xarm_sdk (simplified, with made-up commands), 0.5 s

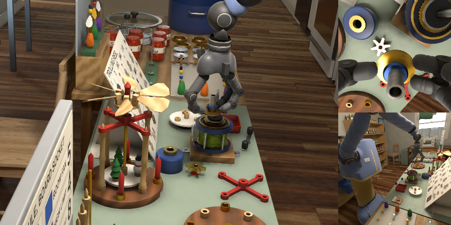R 671 189 182, 1 1 -100, -81 -59 -2, 43, tips 0 -33 159, 15 31 160, -15 32 160. Base. Camera 643 1600 807, 9 -91 -41, -99 -13 7
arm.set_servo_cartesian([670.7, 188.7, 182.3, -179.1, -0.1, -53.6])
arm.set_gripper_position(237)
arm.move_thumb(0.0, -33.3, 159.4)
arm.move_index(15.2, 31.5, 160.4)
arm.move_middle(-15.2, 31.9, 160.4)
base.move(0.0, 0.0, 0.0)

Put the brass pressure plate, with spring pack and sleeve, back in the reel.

arm.set_servo_cartesian([660.4, 97.1, 231.1, -179.6, -0.2, -53.7])
arm.set_gripper_position(155)
arm.move_thumb(0.0, -21.3, 153.4)
arm.move_index(15.2, 21.5, 156.4)
arm.move_middle(-15.2, 21.9, 156.5)
base.move(0.0, -0.1, 0.0)
